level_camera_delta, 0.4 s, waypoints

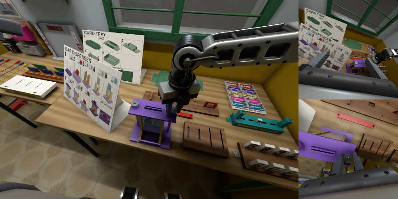R 86 332 241, 1 100 -2, 97 0 25, 27. L -278 77 238, 50 50 71, 87 -24 -44, 110. Base. Camera 523, 0 75 66, 100 0 0

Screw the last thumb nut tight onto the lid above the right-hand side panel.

R502500502502598498473 L500501500 B500500500
